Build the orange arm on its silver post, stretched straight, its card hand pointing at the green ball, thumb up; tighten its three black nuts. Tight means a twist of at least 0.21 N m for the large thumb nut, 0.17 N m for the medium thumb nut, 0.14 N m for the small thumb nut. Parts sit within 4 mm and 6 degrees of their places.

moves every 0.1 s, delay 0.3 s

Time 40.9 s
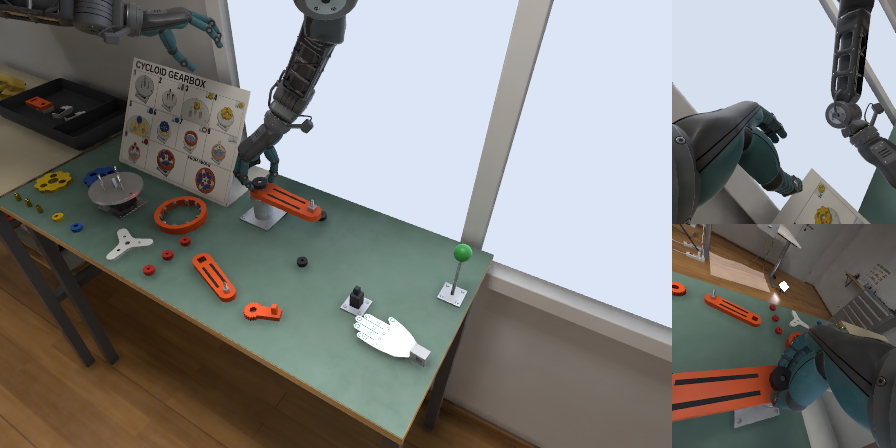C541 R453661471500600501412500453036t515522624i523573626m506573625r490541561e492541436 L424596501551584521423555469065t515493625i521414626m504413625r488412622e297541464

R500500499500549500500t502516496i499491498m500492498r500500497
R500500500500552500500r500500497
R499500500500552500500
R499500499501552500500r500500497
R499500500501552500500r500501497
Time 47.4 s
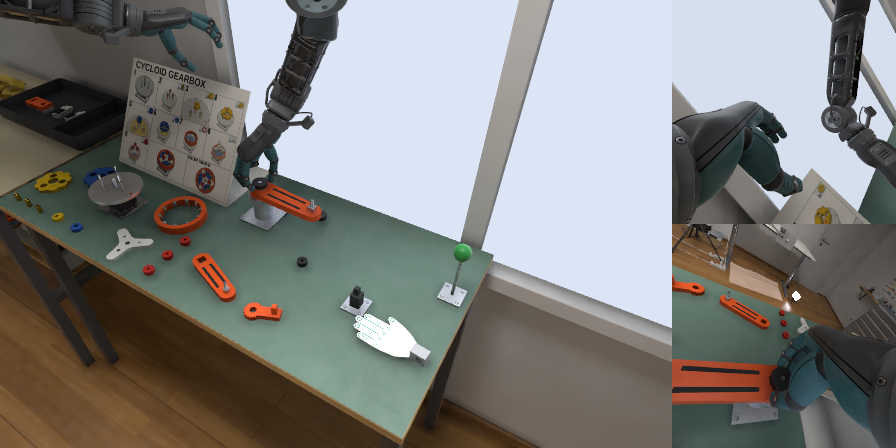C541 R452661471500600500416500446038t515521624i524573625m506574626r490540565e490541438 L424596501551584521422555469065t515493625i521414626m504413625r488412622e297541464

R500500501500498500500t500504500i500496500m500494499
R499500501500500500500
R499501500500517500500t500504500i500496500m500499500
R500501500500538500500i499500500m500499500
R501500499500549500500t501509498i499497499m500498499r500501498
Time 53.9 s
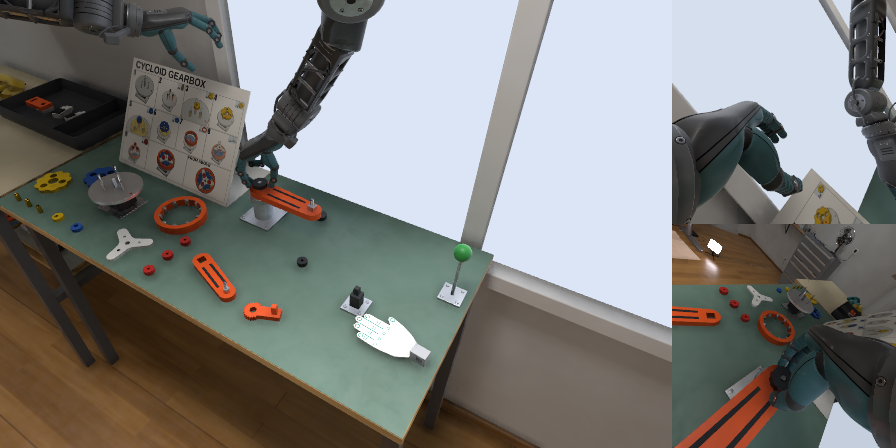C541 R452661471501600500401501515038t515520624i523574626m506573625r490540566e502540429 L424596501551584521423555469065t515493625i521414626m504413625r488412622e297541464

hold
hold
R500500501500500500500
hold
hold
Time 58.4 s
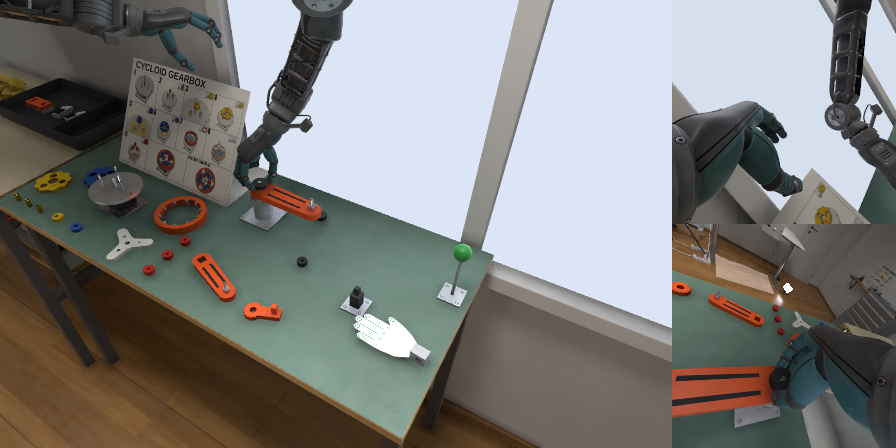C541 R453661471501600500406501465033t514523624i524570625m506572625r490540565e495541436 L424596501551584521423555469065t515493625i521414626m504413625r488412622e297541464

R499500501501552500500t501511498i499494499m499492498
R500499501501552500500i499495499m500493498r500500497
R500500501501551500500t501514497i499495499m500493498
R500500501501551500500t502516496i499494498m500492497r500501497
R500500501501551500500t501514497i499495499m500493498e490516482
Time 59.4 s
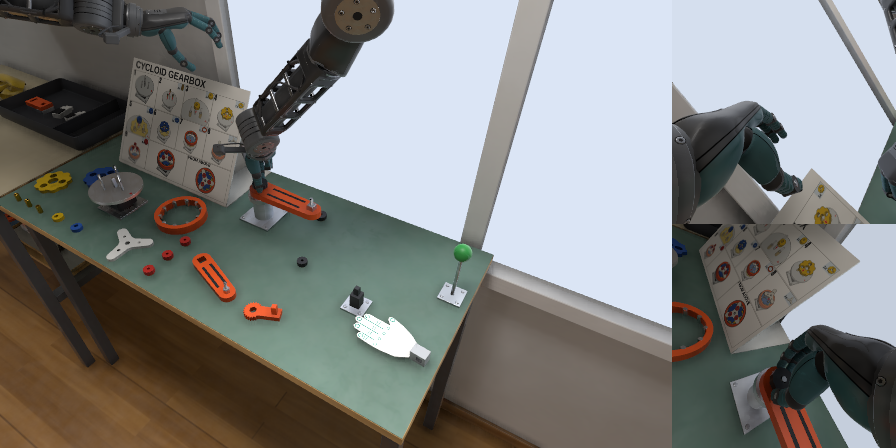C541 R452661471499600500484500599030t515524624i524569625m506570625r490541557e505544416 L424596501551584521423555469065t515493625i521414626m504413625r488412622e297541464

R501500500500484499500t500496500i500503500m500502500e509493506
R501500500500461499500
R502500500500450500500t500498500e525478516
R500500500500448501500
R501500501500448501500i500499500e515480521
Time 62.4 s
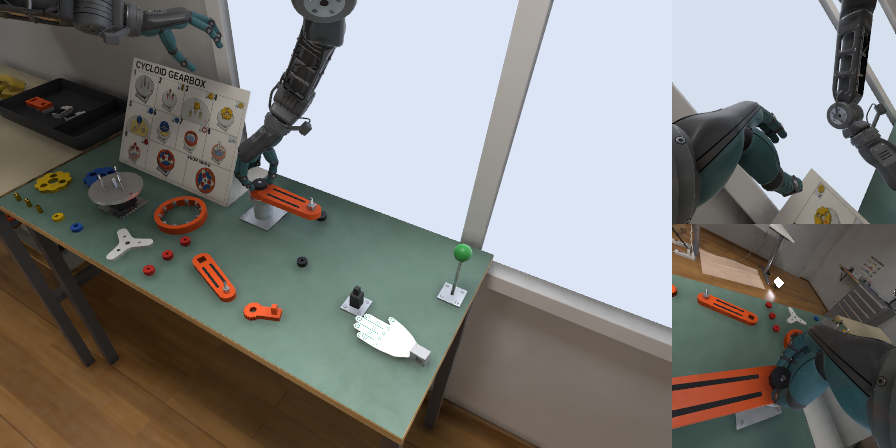C541 R452661471500600500405500469030t514525624i524570625m506570625r490540563e495542434 L424596501551584521423555469065t515493625i521414626m504413625r488412622e297541464

R500500500500518500500
R500500501501517500500
R500500501501517500500t504520495r500501498
R500500501500518500500
R500500500500518500500
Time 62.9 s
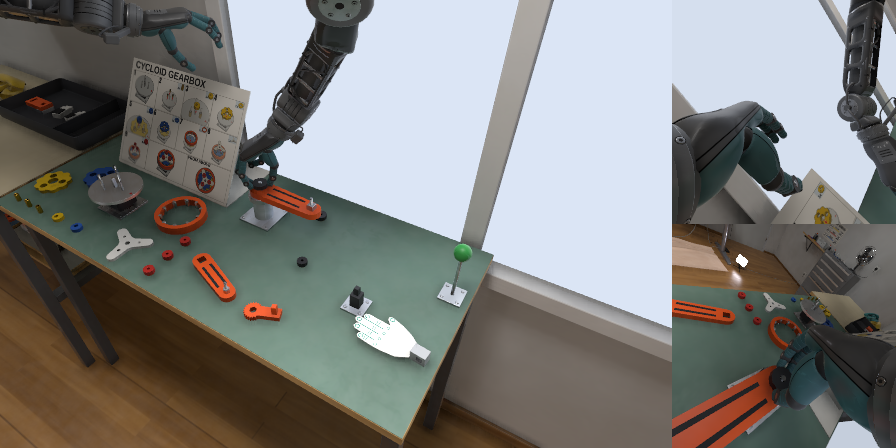C541 R452661471501600499400501500030t514525624i524569625m507570625r490541558e500542428 L424596501551584521423555469065t515493625i521414626m504413625r488412622e297541464

R500500500501516500500r500501499
R500500500501510501500
R500500500500504501500
hold
hold
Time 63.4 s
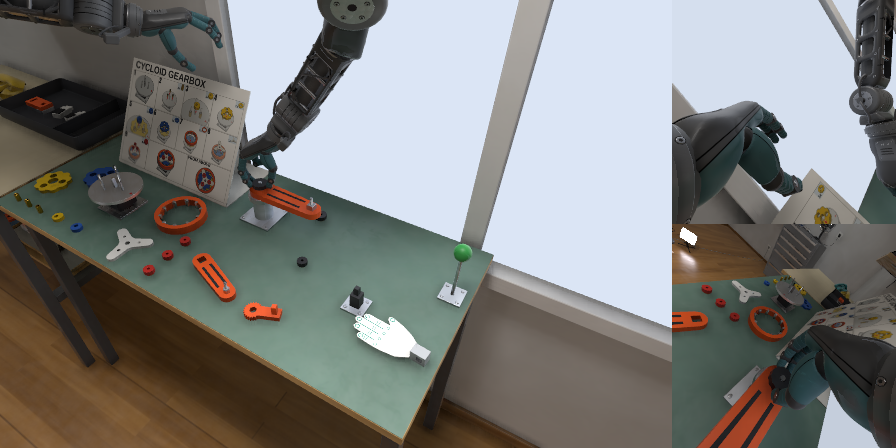C541 R452661471501600500405501531030t515525624i524570625m507569625r490542556e505541423 L424596501551584521423555469065t515493625i521414626m504413625r488412622e297541464

R499500500500507500500
R499500500500514500500
R500499500500518500500
R500500500500518500500
R500500500500518500500
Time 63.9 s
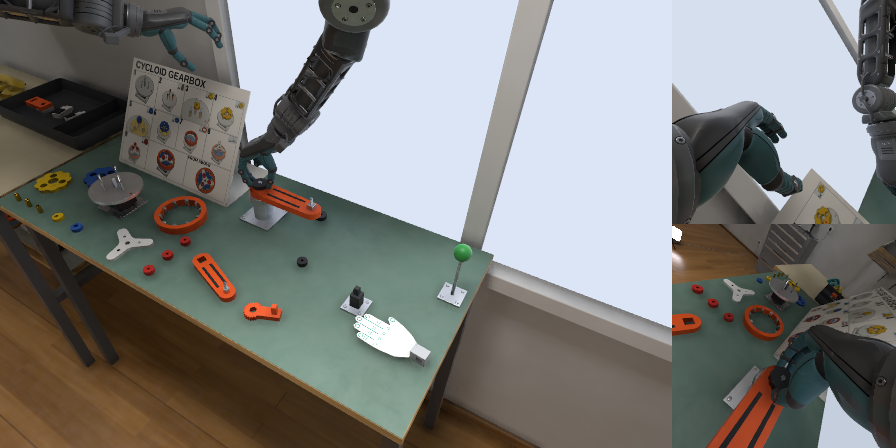C541 R452662471500600499407500537030t515525624i524569625m507569625r490543556e505541422 L424596501551584521423555469065t515493625i521414626m504413625r488412622e297541464

R499499500500518500500
R499500501500518500500
R499500501501518500500
R499499501501518500500
R499499500500518500500
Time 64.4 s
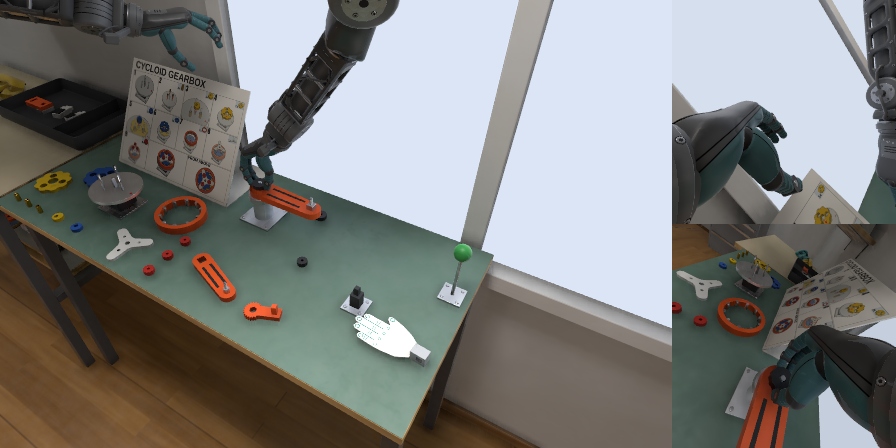C541 R452662471500600499422500562030t515525624i524570625m507569625r490543556e508539421 L424596501551584521423555469065t515493625i521414626m504413625r488412622e297541464

R499500501500518500500
R499500501500518500500
R500499500500518500500
R500499500500518500500
R500500500500518499500t506521494m499490497
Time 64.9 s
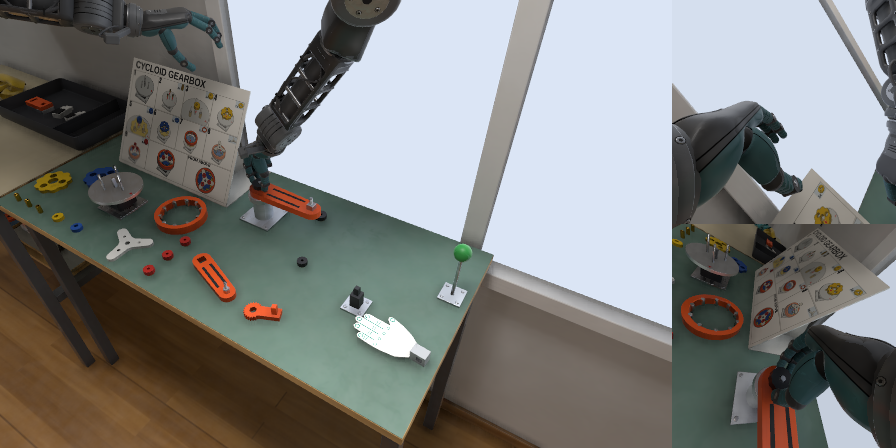C541 R452662471500600499449500586030t514524624i524569625m507569625r490543556e508540421 L424596501551584521423555469065t515493625i521414626m504413625r488412622e297541464

R501500500500517499500
R501499501501514500500
R501500501501510500500t509521494
R501500501500507500500
R501499501500506500500
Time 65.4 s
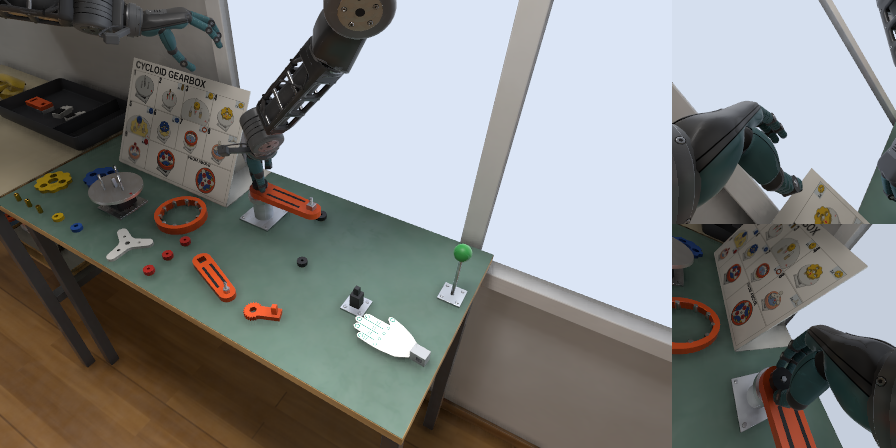C541 R452662471500600499478501598030t511525624i524569625m506570625r490543556e506543417 L424596501551584521423555469065t515493625i521414626m504413625r488412622e297541465

R501499500500507500500t511521494
R501500500500507499500
R500500500500498500500
Rt512521494i497490498
hold
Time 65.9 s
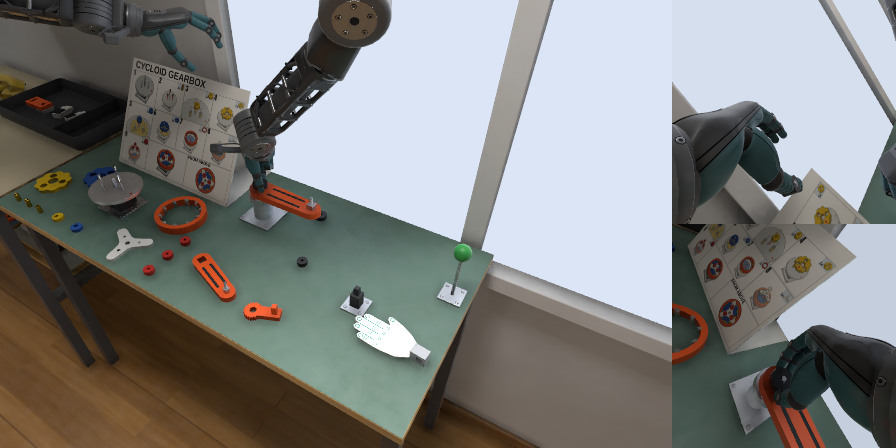C541 R452662471499600500492500600030t510525624i525569625m506570626r490543556e505545415 L424596501551584521423555469065t515493625i521414626m504413625r488412622e297541464

hold
hold
R499499501500506500500t512523493i498488496
R499499501500511499500m500489496
R499499501500510499500t512524492
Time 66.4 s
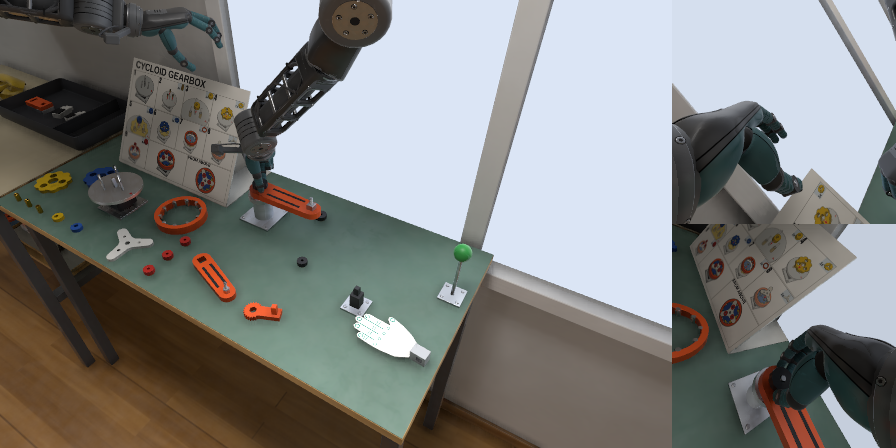C541 R452662471499600500489500599030t512525624i524570625m506570625r490543556e505544415 L424596501551584521423555469065t515493625i521414626m504413625r488412622e297541464

Rt513524492
hold
hold
R499499501500494500500
R499499501500489500500t511519495i498491498m499491497e505494507
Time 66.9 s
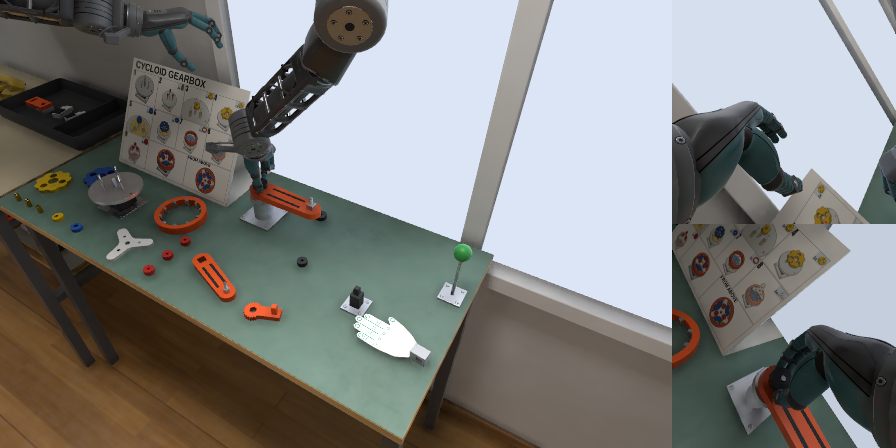C541 R452662471500600500499500600030t512525624i524569625m507570625r490543556e504546414 L424596501551584521423555469065t515493625i521414626m504413625r488412622e297541464

R499498500500491500500t503506499i499497499m500497499
R498498500t498499500i500501500m500502500
Rt498497500i500503500m500504500
Rt499495500i500504500m500505500
Rt502493500i500507500m500507500r500498504
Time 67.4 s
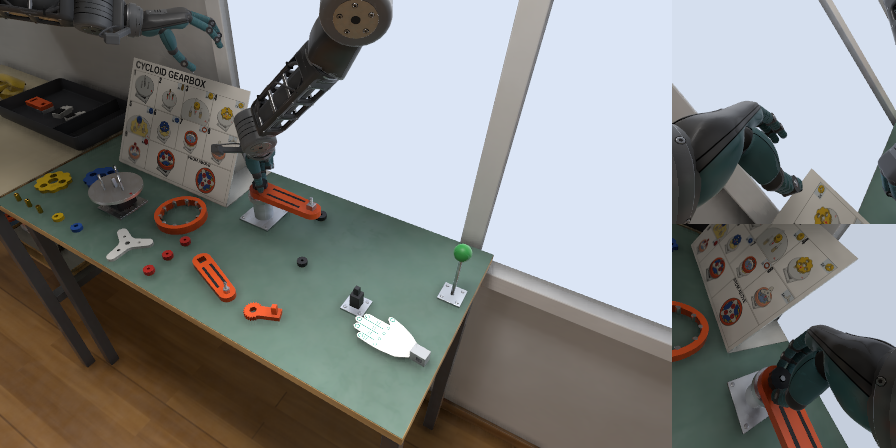C541 R452661471500600500488500599031t514524624i524570625m507570625r490543556e505544416 L424596501551584521423555469065t515493625i521414626m504413625r488412622e297541464

Ri500504500m500505500r500499505
Rt502497500r500500507
Rr500499506
R500495500t501500500r500499505
R500485500500500501500
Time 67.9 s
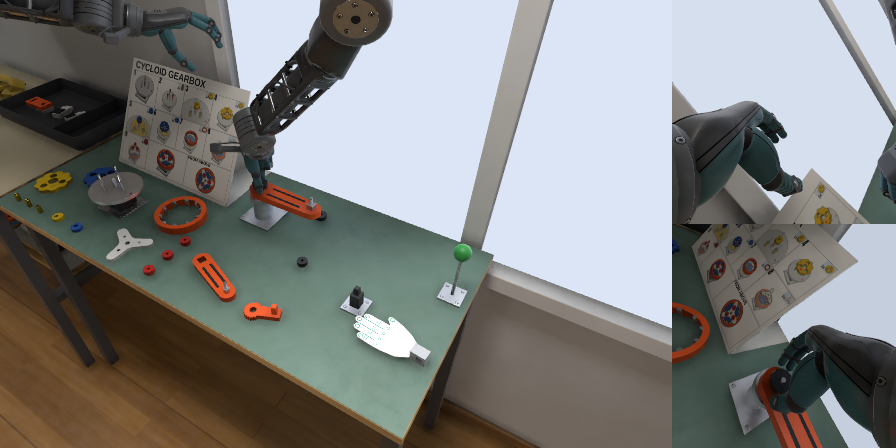C541 R452661471500600500488500599046t514516624i524577625m507578626r490541560e505544416 L424596501551584521423555469065t515493625i521414626m504413625r488412622e297541465

R498479492503504503500t501492500i500509500m500508500
R493480479507511506500r500500501e510500470
R487488463508518508500e501509458
R482496454507524506500e489517455
R479503448505528503500e477522458
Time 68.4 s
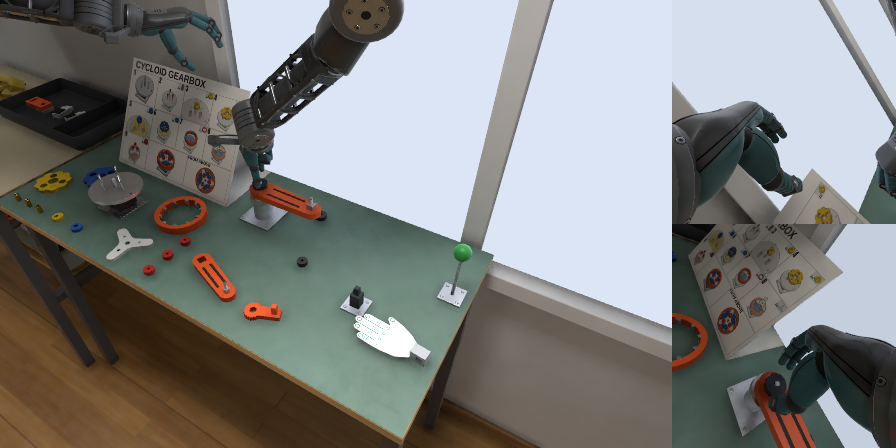C541 R451655469498600503492497600053t515513624i524581625m507581626r490540565e509542413 L424596502551584521423555469065t515493625i521414626m504413625r488412622e297541464

R477508447503529501500e469524465
R478513449501529500500e463523470
R479516450500528500500e459522474
R479520451498527499500e456519478
R480524454496526499500e454517482
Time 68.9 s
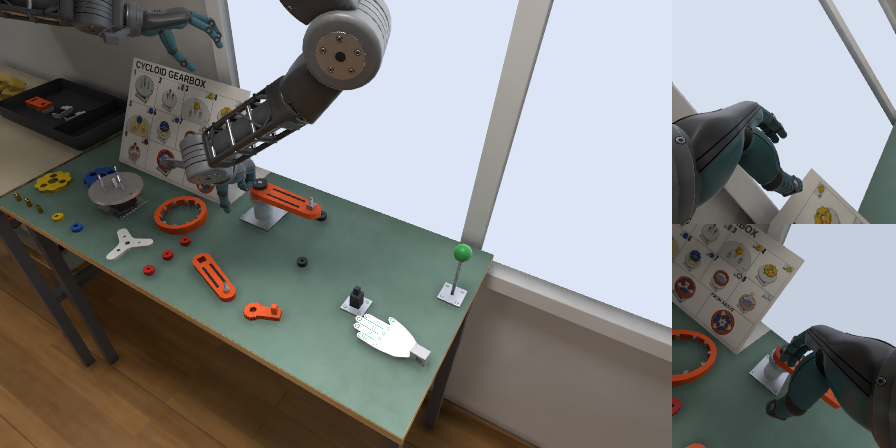C541 R443654448494599514533489594063t515508624i524585625m507586625r490540566e502550393 L424596501551584521422555469065t515493625i521414626m504413625r488412622e297541465

R483527461494522500500
R487527471492517500500
R493525482492511500500
R496520492493506501500
R499513497495502501500
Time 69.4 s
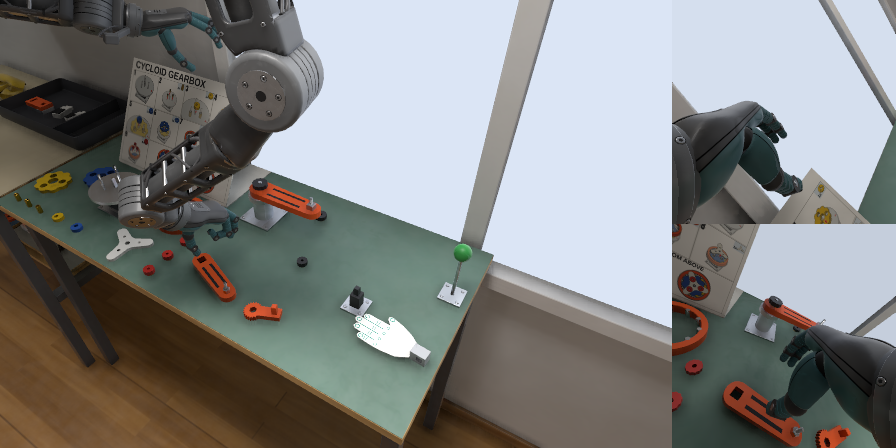C541 R432667422500600509574494567063t515508624i524585625m507586625r490540566e480560382 L424596501551584521422555469065t515493625i521414626m504413625r488412622e297541465

R500506499
hold
R500500500
hold
hold
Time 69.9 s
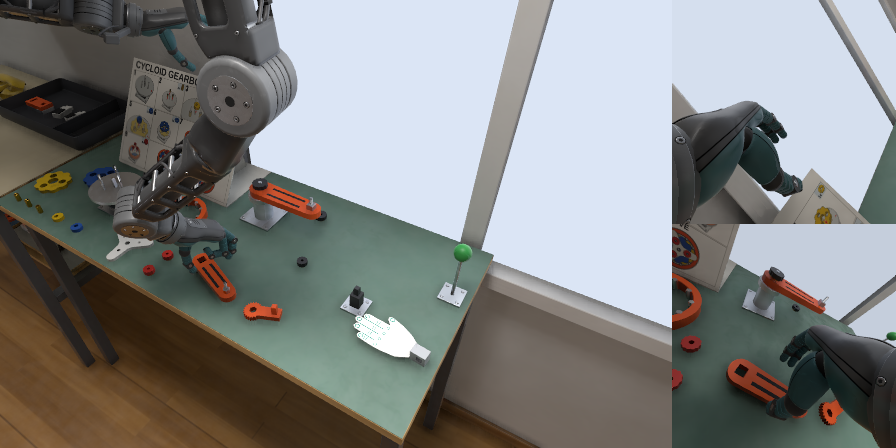C541 R431675418500600500579500561063t515508624i524585625m507586625r490540566e471562382 L424596501551584521423555469065t515493625i521414626m504413625r488412622e297541465

R499507501t500502500i500499500
R498514502t500508500i500496500m500497499r500500499
R497518501t500506500i500494500m500495500r499500500
R499518500r500500501
R501515500t500504500m500498500r500500501
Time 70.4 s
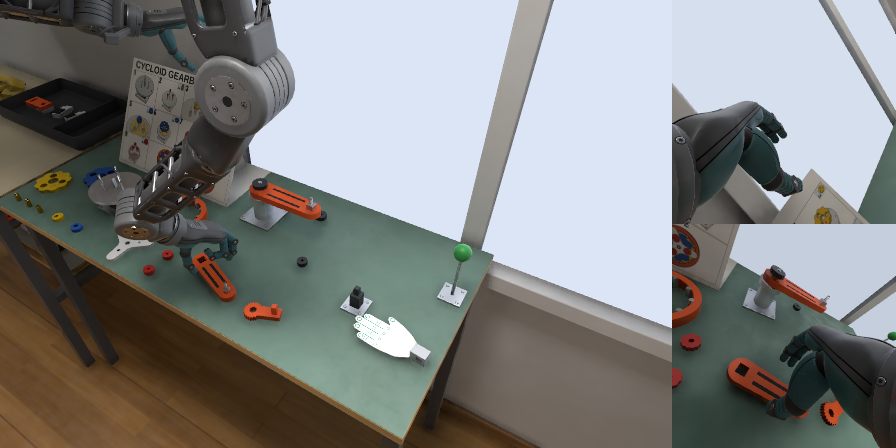C541 R431676418500600500579500562062t515509624i524585625m507586625r490540566e470562383 L424596501551584521423555469065t515493625i521414626m504413625r488412622e297541465

R501511501t501514499i499493500m499494499r500500498
R500507500t500503500i500498500m500498500r500500499
R499505500t501513498i499492500m500492499r500500498
Rt499494500i501501500m500500501r500500501
hold
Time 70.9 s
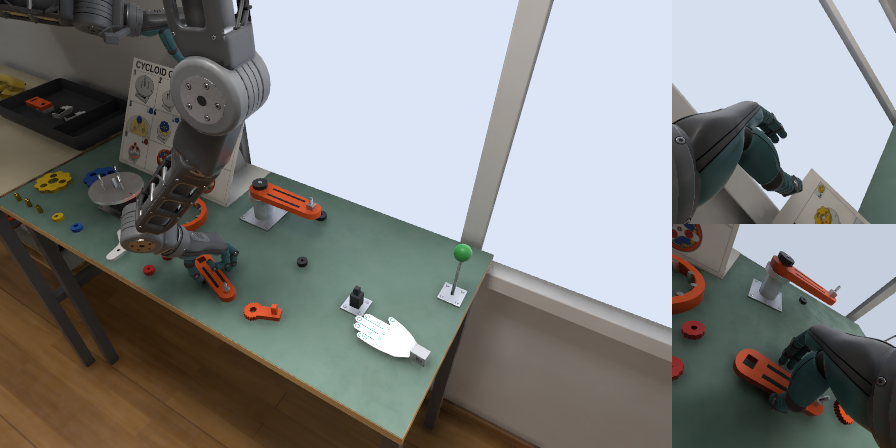C541 R430684418500600500579500561047t515518624i524579625m506580625r490540566e462563386 L424596501551584521423555469065t515493625i521414626m504413625r488412622e297541465

Rt499492501
Rt500502501i500496500m500495500
hold
Rt500506500m500494500
Rt500505500i500496500m500495500
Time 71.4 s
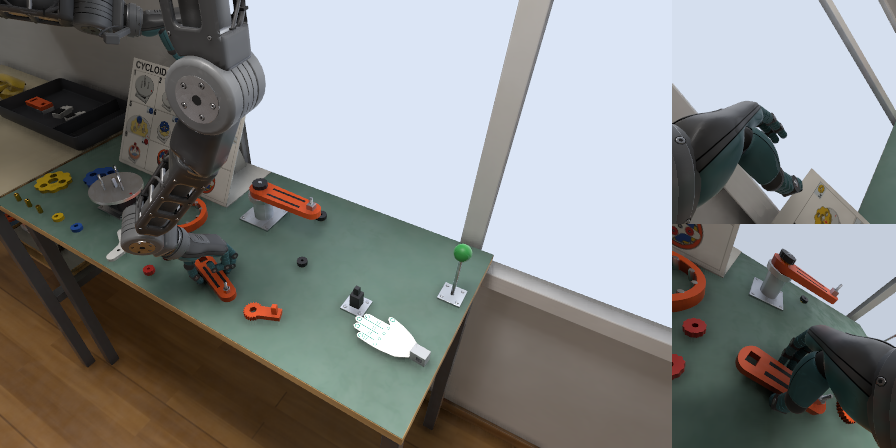C541 R430685418500600500579500561046t515516624i524577625m506577626r490540566e460563386 L424596501551584521423555469065t515493625i521414626m504413625r488412622e297541465

Rt500502499i499500500m500499499
Rt501513497i499495499m500494498r500500499
Rt502525493i499490498m500489496r500500497
Rt503532490i499485497m499485495
R500500500t503530490i499485496r500500497
Ri498484496m499484494r500500497
